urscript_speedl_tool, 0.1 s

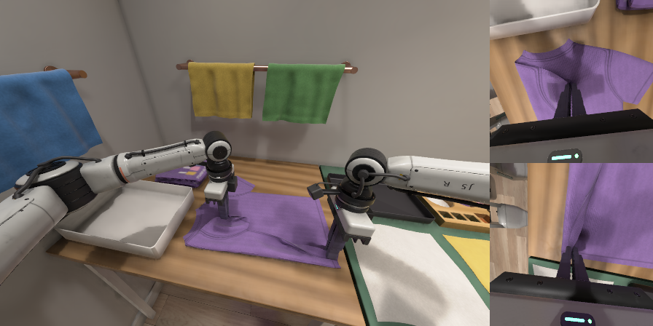R 229 445 223, -2 99 -13, 19 13 97, 5. L -67 456 354, 0 100 0, 19 0 98, 4. Base. Head 10 35. Camera 1257, 0 57 82, 100 0 0

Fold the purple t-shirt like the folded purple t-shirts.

speedl(in_tool([0.007, 0.046, 0.007, 0.21, 0.00, -0.01]), a=5) # right
rq_move(242) # right
speedl(in_tool([0.001, 0.004, -0.007, 0.00, 0.00, 0.00]), a=5) # left
rq_move(243) # left
set_base([0.000, 0.000, 0.00])
set_head([0.00, 0.00])
